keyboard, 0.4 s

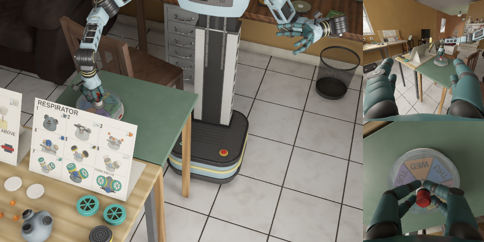R -380 1352 1468, 0 100 0, -75 0 67, 2, tips 19 -11 127, 19 7 126, -19 21 130, -19 -21 131. L 405 1054 1475, -94 7 -33, -33 2 94, 112, tips 19 66 131, 19 -66 131, -19 -66 131, -19 66 131. Base. Camera 1451, 0 71 70, 100 0 0

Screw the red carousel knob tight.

R> a2 w6 e19 x1
